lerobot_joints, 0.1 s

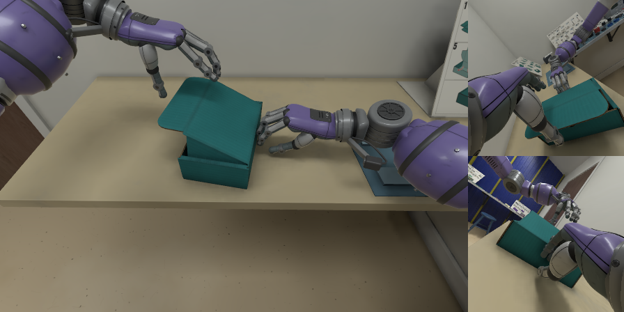R joints 84 47 -55 86 137 -49 -80, 567 -77 795, 14 64 -75, 16 74 66, 20, tips 15 29 124, 21 64 126, 4 64 125, -12 65 121. L joints 111 31 -50 63 115 -84 -62, 614 89 915, -1 -36 -93, 2 93 -36, 96, tips 15 12 123, 21 -102 125, 4 -106 126, -13 -107 122. Torso joints 262. Base. Head 0 47. Camera 208 0 1143, 68 0 -73, 0 -100 0
{"right_j1.pos": 84.2, "right_j2.pos": 47.0, "right_j3.pos": -54.5, "right_j4.pos": 86.0, "right_j5.pos": 136.9, "right_j6.pos": -48.9, "right_j7.pos": -79.6, "right_grip.pos": 21, "right_thumb_x.pos": 14.9, "right_thumb_y.pos": 29.0, "right_thumb_z.pos": 124.4, "right_index_x.pos": 20.9, "right_index_y.pos": 63.9, "right_index_z.pos": 125.6, "right_middle_x.pos": 3.7, "right_middle_y.pos": 64.0, "right_middle_z.pos": 125.2, "right_ring_x.pos": -12.5, "right_ring_y.pos": 64.6, "right_ring_z.pos": 121.4, "left_j1.pos": 110.7, "left_j2.pos": 31.1, "left_j3.pos": -50.1, "left_j4.pos": 62.7, "left_j5.pos": 115.3, "left_j6.pos": -84.5, "left_j7.pos": -62.0, "left_grip.pos": 100, "left_thumb_x.pos": 15.0, "left_thumb_y.pos": 11.9, "left_thumb_z.pos": 122.8, "left_index_x.pos": 20.8, "left_index_y.pos": -102.5, "left_index_z.pos": 125.3, "left_middle_x.pos": 4.3, "left_middle_y.pos": -106.1, "left_middle_z.pos": 125.6, "left_ring_x.pos": -12.8, "left_ring_y.pos": -106.6, "left_ring_z.pos": 121.9, "t1.pos": 261.7, "forward.pos": 0.0, "left.pos": 0.0, "turn_left.pos": 0.0, "pan.pos": -0.1, "tilt.pos": 47.1}

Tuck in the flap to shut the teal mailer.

{"right_j1.pos": 84.2, "right_j2.pos": 47.0, "right_j3.pos": -54.5, "right_j4.pos": 86.0, "right_j5.pos": 136.9, "right_j6.pos": -48.9, "right_j7.pos": -79.6, "right_grip.pos": 21, "right_thumb_x.pos": 15.5, "right_thumb_y.pos": 29.5, "right_thumb_z.pos": 124.4, "right_index_x.pos": 21.0, "right_index_y.pos": 63.9, "right_index_z.pos": 125.7, "right_middle_x.pos": 3.7, "right_middle_y.pos": 64.1, "right_middle_z.pos": 125.2, "right_ring_x.pos": -12.5, "right_ring_y.pos": 65.3, "right_ring_z.pos": 121.4, "left_j1.pos": 110.5, "left_j2.pos": 30.2, "left_j3.pos": -51.9, "left_j4.pos": 63.5, "left_j5.pos": 112.4, "left_j6.pos": -83.8, "left_j7.pos": -61.0, "left_grip.pos": 100, "left_thumb_x.pos": 15.1, "left_thumb_y.pos": 12.0, "left_thumb_z.pos": 122.7, "left_index_x.pos": 21.0, "left_index_y.pos": -105.4, "left_index_z.pos": 124.0, "left_middle_x.pos": 4.3, "left_middle_y.pos": -106.3, "left_middle_z.pos": 125.6, "left_ring_x.pos": -12.9, "left_ring_y.pos": -106.6, "left_ring_z.pos": 121.9, "t1.pos": 261.8, "forward.pos": -0.1, "left.pos": 0.0, "turn_left.pos": 0.0, "pan.pos": -0.2, "tilt.pos": 47.1}
